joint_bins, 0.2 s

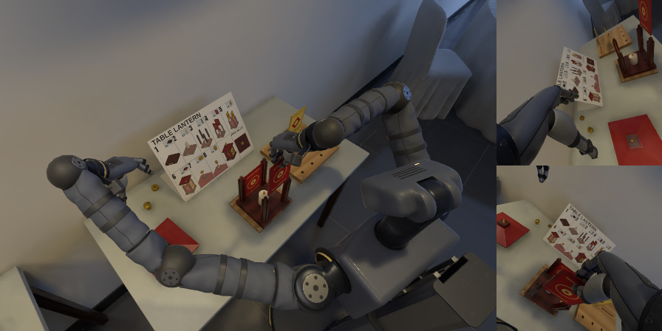R joints 127 10 -77 103 92 -91 80, 388 91 1147, 2 2 -100, 95 30 3, 0, tips 15 38 124, 21 54 125, 4 53 125, -13 52 121, -28 52 109. L joints 106 54 -52 42 94 -113 -54, 540 491 1146, 0 0 -100, -57 82 0, 96, tips 15 12 123, 21 -106 124, 4 -106 125, -13 -107 122, -28 -104 102. Torso joints 583. Base. Camera 8 435 1795, 52 -32 -79, -53 -85 0

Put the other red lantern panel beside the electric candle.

127 128 127 129 127 129 129 0 128 128 128 128 128 128 128 128 128 128 128 128 128 128 128 128 128 128 128 128 128 128 255 128 128 128 128 128 128 128 128 128 128 128 128 128 128 128 128 128 128 128
